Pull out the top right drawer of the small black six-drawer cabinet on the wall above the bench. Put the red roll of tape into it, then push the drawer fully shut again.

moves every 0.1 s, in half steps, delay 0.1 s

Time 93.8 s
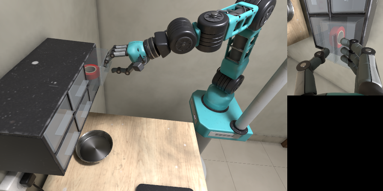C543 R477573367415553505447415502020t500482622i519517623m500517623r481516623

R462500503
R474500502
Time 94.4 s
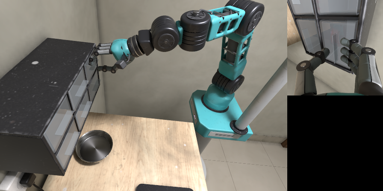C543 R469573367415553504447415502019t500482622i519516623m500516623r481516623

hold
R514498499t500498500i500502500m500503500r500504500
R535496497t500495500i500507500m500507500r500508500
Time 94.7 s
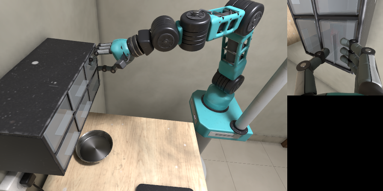C543 R469573367415553504447415502019t500482622i519516623m500516623r481515623

R564492495t500492500i500509500m500509500r500510500
R588490495t500489500i500511500m500511500r500510500
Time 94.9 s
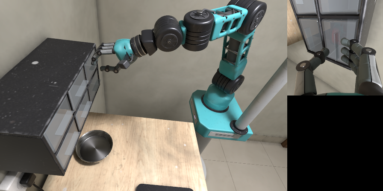C543 R474572367415553504447415502025t500479622i519520623m500520623r481520623

R601486495t500488500i500511500m500511500r500511500
R595488494t500487500i500512500m500512500r500511500
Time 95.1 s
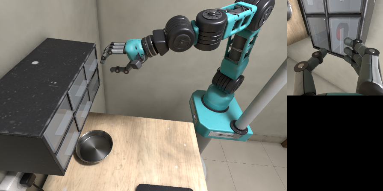C543 R485571367415552504448415502037t500474622i519526623m500526623r481526623

R572492497t500487500i500512500m500512500r500512500
R546494498t500487500i500512500m500512500r500512500
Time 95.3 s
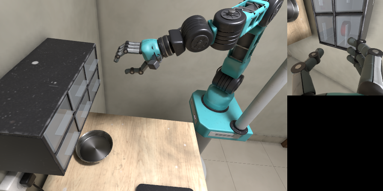C543 R495570366415552504448415502050t500467622i519533623m500533623r481533623

R522498499t500487500i500512500m500512500r500512500
R507500500t500487500i500512500m500512500r500512500
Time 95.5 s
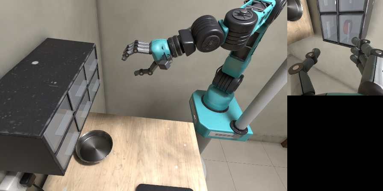C543 R498569366415552504448415502061t500462622i519538623m500538623r481538623

Rt500486500i500512500m500512500r500512500
Rt500488500i500512500m500512500r500512500
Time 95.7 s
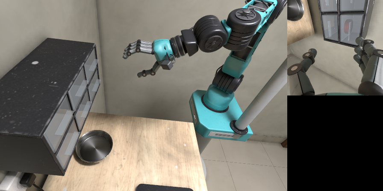C543 R499569366415553504447415502079t500453622i519547623m500547623r481547623

Rt500489500i500512500m500510500r500510500
Rt500490500i500507501m500507501r500510500
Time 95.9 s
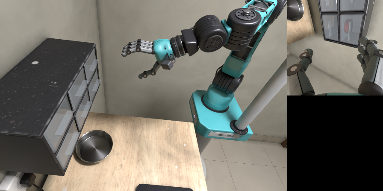C543 R499569366415553504447415502094t500446622i519555623m500555624r481555624

Ri500506500m500507500
Rt500495500
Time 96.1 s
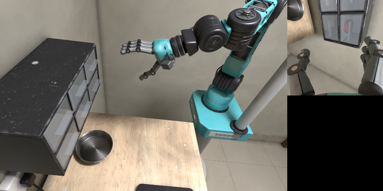C543 R499569366415553504447415502105t500440622i519560624m500560624r481561623

Rt500497499
hold
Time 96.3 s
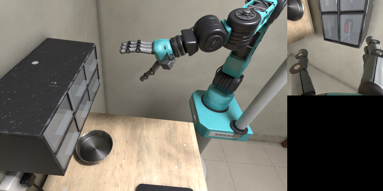C543 R499569366415553504447415502105t500437622i519562623m500563623r481563623

hold
hold
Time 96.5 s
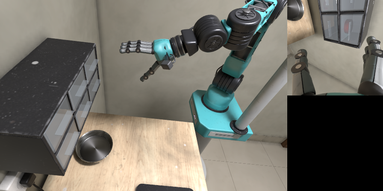C543 R499569366415553504447415502105t500437622i519563623m500563623r481563623

hold
hold
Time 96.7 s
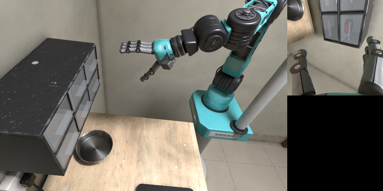C543 R499569366415553504447415502105t500436622i519563623m500563623r481563624

hold
hold
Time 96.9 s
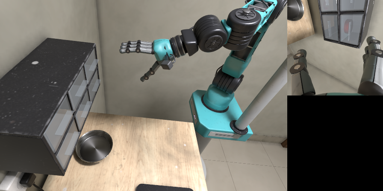C543 R499569366415553504447415502105t500436622i519563623m500563623r481563624

hold
hold
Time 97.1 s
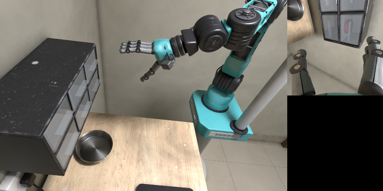C543 R499569366415553504447415502105t500436622i519563623m500563623r481563624

hold
hold
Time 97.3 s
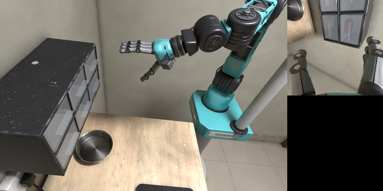C543 R499569366415553504447415502105t500436622i519563623m500563623r481563624

done
